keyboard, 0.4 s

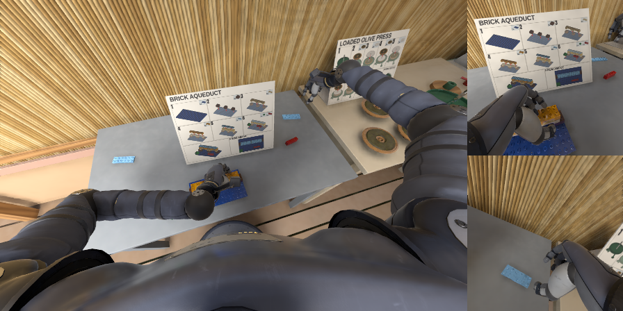R 353 513 622, -10 99 -1, -5 0 100, 28, tips 15 17 124, 15 77 126, 6 43 74, -10 40 66, -21 40 59. L -10 556 224, 49 85 17, 32 0 -95, 24, tips 15 -20 124, 15 -74 125, 7 -44 69, -10 -41 60, -22 -40 55. Base. Head -8 60. Camera 1386, 0 87 50, 100 0 0

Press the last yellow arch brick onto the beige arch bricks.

L> d3 f21 s9 middle 0 0 2 ring 0 1 3 little 0 1 3
